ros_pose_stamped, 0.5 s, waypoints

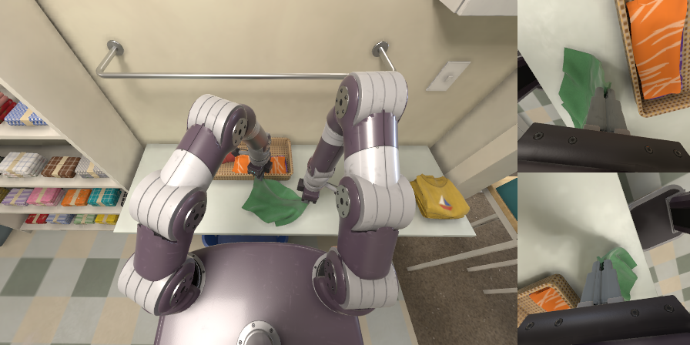R 353 -179 154, 2 0 -100, -97 26 -2, 4. L 451 -4 158, 3 -2 -100, 88 -47 4, 4. Base. Head 0 57. Camera 13 -1 874, 54 0 -84, 0 -100 0
right_pose: {position: {x: 0.3530, y: -0.1787, z: 0.1537}, orientation: {x: -0.608, y: 0.794, z: -0.005, w: 0.007}}
right_gripper: {position: 0.0041}
left_pose: {position: {x: 0.4510, y: -0.0042, z: 0.1577}, orientation: {x: 0.857, y: 0.516, z: 0.009, w: 0.017}}
left_gripper: {position: 0.0042}
base: {forward: 0.0000, left: 0.0000, turn_left: 0.000}
head: {pan: 0.002, tilt: 1.001}

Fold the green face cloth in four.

right_pose: {position: {x: 0.3922, y: -0.1554, z: 0.2197}, orientation: {x: -0.640, y: 0.767, z: -0.020, w: 0.027}}
right_gripper: {position: 0.0040}
left_pose: {position: {x: 0.4514, y: 0.0385, z: 0.2235}, orientation: {x: 0.795, y: 0.605, z: 0.022, w: 0.033}}
left_gripper: {position: 0.0040}
base: {forward: 0.0000, left: 0.0003, turn_left: 0.000}
